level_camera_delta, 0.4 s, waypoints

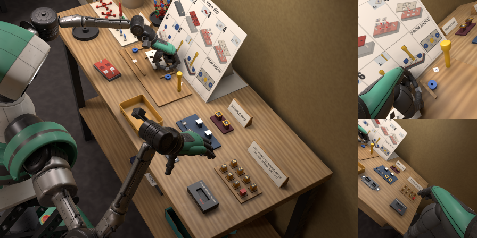R 32 1030 770, 0 100 0, 79 0 61, 96, tips 15 -12 123, 21 106 124, 4 106 125, -13 107 122, -28 104 102. L -29 1275 1397, 2 98 -17, -98 -1 -18, 4, tips 18 -33 107, 18 -59 108, 7 -44 66, -10 -42 59, -22 -41 54. Base. Camera 1292, 1 75 67, 100 -1 0

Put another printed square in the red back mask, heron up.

R500500500 L452487496499553501496t501491496i502510495m500499497r500499498l500499498 B500500500
